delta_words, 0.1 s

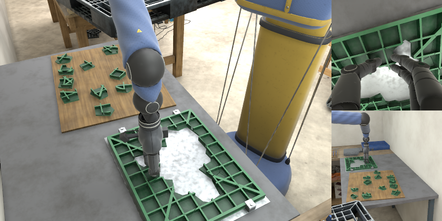R -40 721 578, 2 100 1, -14 0 99, 24, tips 0 -25 176, 15 20 178, -15 22 178. Base. Camera 754, 0 65 76, 100 0 0

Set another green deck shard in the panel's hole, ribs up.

R right 1 up 7 close 14t500509497i500494498m500495498 B500500500
